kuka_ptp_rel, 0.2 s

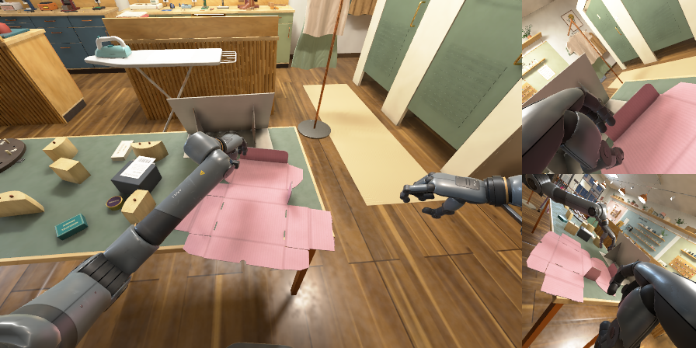R joints -15 74 18 107 125 -64 -62, 470 -382 182, 17 29 -94, 47 82 34, 25, tips 17 18 108, 27 75 109, 6 44 75, -13 40 67. L joints 28 27 -29 97 19 -55 23, 687 110 137, 29 -10 -95, -90 32 -31, 34, tips 17 -21 123, 26 -72 125, 6 -72 125, -15 -72 121. Torso joints 670. Base. Head 3 46. Camera 131 4 627, 70 3 -72, 5 -100 0

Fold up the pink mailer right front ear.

R: GRIP(24.6)
L: GRIP(82.3)
L: SET_thumb({thumb_x -1.2, thumb_y 29.9, thumb_z 0.1})
L: SET_index({index_x 3.0, index_y -30.5, index_z -4.0})
L: SET_middle({middle_x 0.0, middle_y -24.6, middle_z -0.7})
L: SET_ring({ring_x -0.6, ring_y -13.3, ring_z 1.0})
